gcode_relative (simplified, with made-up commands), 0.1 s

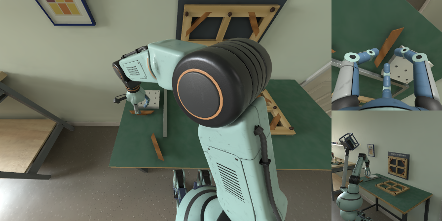R 402 357 56, 0 0 -100, 100 0 0, 40, tips 0 -29 146, 24 14 146, -24 14 146. Base. Camera 48 210 560, 55 1 -83, 1 -100 0

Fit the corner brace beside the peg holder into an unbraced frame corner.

G91 G1 X-0.1 Y-0.7 Z-8.1 A0.0 B0.0 C0.0 S40.1
